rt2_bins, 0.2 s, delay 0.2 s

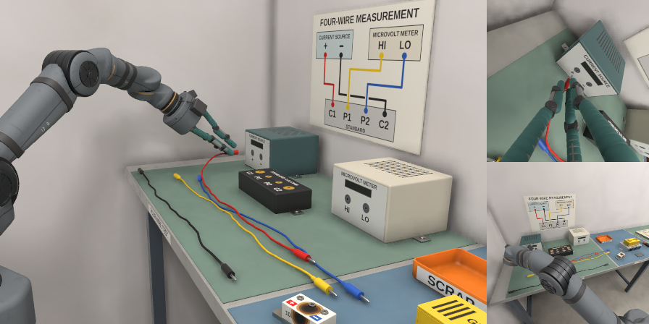R 833 42 69, 65 -42 -63, 54 -33 78, 14. Base. Camera -175 -633 333, 82 51 -24, 53 -85 0

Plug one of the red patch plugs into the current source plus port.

0 129 127 128 128 128 128 255 128 128 128
